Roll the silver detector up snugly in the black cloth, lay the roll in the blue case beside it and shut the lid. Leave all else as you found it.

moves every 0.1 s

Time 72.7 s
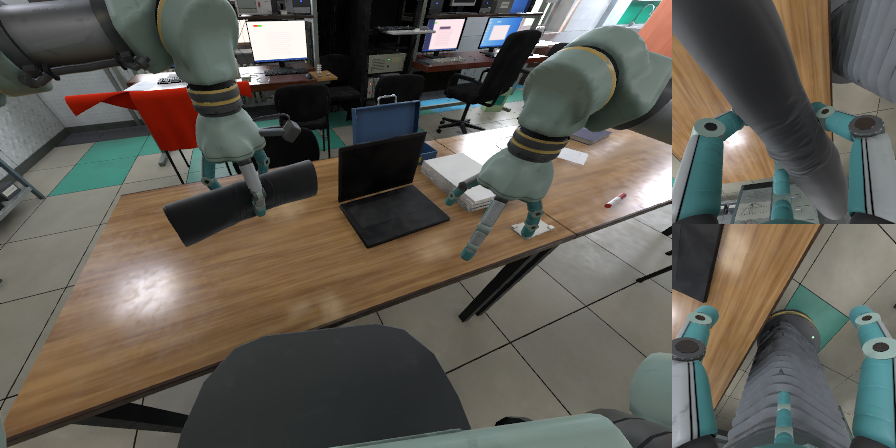C545 R569575324500600500537500407142t500418646i571541647m429541647e627533290 L461563329500600500561500421053t500538648i526481647m473480647e400512295 E494545

B499501500
B499502500
B499503500
B499504500
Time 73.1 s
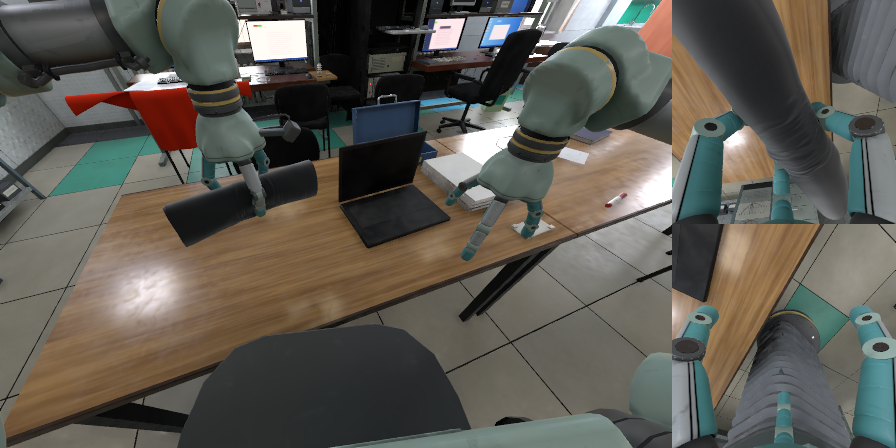C545 R568575324500600500537500407142t500418646i571541647m429541647e627533289 L461563329500600500561500421053t500538648i526481647m473480647e400512295 E494545

B498506500
B497507500
B497508500
B497508500
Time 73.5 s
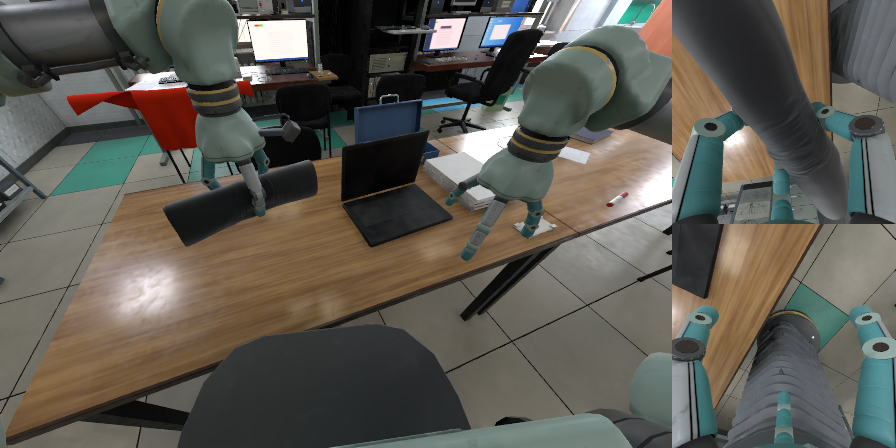C545 R568575323500600500537500407142t500418646i571541647m429541647e627533289 L461563329500600500561500421053t500538648i526481647m473480647e400512295 E494545

B496509500
B496510500
B496510500
B496510500
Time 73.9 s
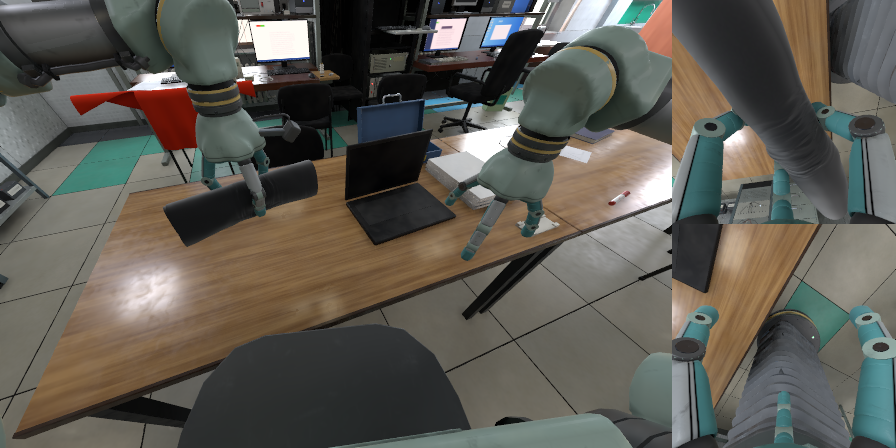C545 R568575324500600500537500407142t500418646i571541647m429541647e627533289 L461563329500600500561500421053t500538648i526481647m473480647e400512295 E494545

B496510501
B496511500
B496510500
B496510500
